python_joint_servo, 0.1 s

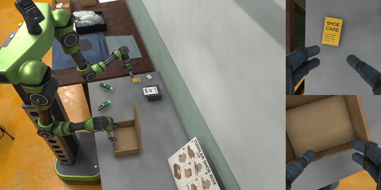R joints 2 -20 132 36 -96 92, 385 -173 155, 28 -8 -96, -2 -100 8, 59, tips 0 -39 146, 12 38 146, -12 38 146. L joints 41 6 98 41 -107 70, 461 451 99, 21 10 -97, 26 -96 -4, 43, tips 0 31 145, 12 -30 147, -12 -29 147. Torso joints 702. Base. Camera 557 -886 1444, 0 64 -77, 100 2 3
right.servo_j([0.029, -0.347, 2.310, 0.627, -1.673, 1.609])
right.gripper.move(0.059)
right.move_thumb(0.000, -0.039, 0.146)
right.move_index(0.012, 0.038, 0.146)
right.move_middle(-0.012, 0.038, 0.146)
left.servo_j([0.719, 0.101, 1.713, 0.718, -1.865, 1.225])
left.gripper.move(0.043)
left.move_thumb(0.000, 0.031, 0.145)
left.move_index(0.012, -0.030, 0.147)
left.move_middle(-0.012, -0.029, 0.147)
torso.move(0.702)
base.move(0.000, 0.000, 0.000)

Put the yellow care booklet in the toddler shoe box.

right.servo_j([0.038, -0.348, 2.310, 0.632, -1.677, 1.602])
right.gripper.move(0.060)
right.move_middle(-0.012, 0.039, 0.146)
left.servo_j([0.715, 0.097, 1.722, 0.717, -1.865, 1.229])
left.gripper.move(0.044)
left.move_middle(-0.012, -0.030, 0.147)
base.move(0.007, 0.039, -0.040)
